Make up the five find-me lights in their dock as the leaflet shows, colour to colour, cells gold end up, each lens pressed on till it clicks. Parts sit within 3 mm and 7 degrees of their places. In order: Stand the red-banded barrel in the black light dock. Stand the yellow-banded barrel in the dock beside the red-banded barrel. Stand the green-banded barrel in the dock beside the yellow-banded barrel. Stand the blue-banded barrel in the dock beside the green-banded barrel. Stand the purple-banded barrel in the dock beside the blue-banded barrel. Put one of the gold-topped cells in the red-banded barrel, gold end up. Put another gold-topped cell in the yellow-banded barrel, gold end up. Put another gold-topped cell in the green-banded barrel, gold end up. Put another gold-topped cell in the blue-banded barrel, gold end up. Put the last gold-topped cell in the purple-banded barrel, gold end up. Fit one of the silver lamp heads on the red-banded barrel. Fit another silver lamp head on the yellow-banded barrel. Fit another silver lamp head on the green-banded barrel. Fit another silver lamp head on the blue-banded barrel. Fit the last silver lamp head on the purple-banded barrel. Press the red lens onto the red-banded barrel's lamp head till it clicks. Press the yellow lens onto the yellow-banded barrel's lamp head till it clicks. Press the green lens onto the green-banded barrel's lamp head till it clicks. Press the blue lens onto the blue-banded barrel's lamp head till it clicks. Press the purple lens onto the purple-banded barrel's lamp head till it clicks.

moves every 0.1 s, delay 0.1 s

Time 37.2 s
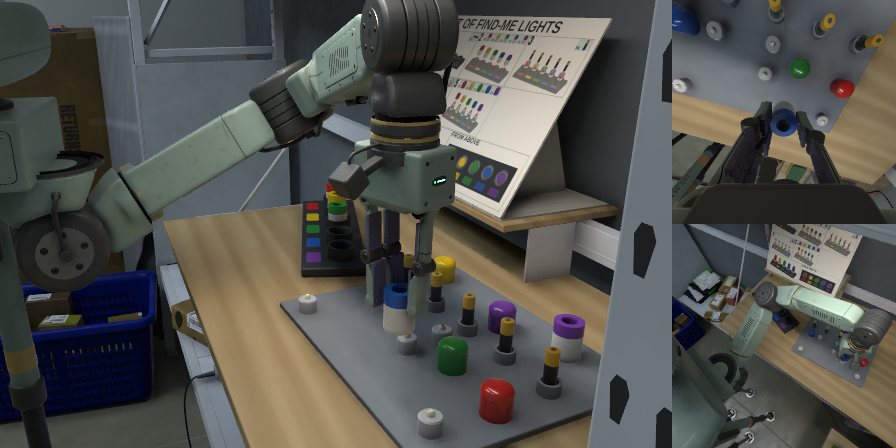C519 R514564395501600499567499426030e482530473

R491496555
R490497556
R490496555
R491497554
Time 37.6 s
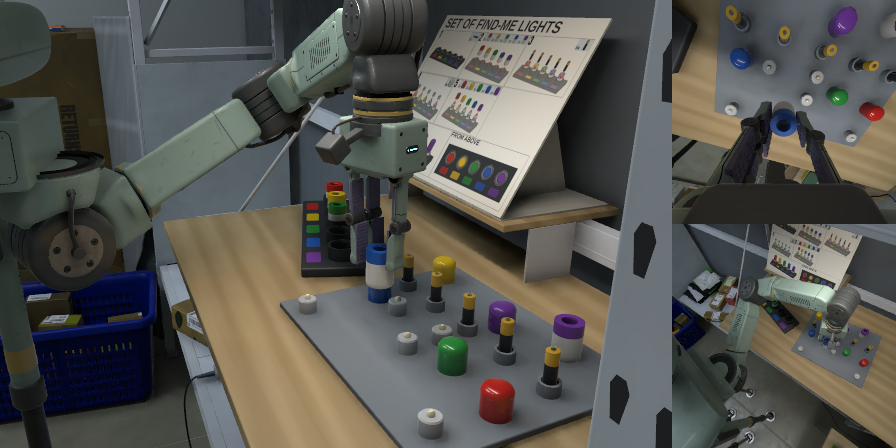C519 R510563417501600499567499426030e473532491

R492496555e470506535
R492496556e460496534
R491496556e459496531
R490496555e461501528
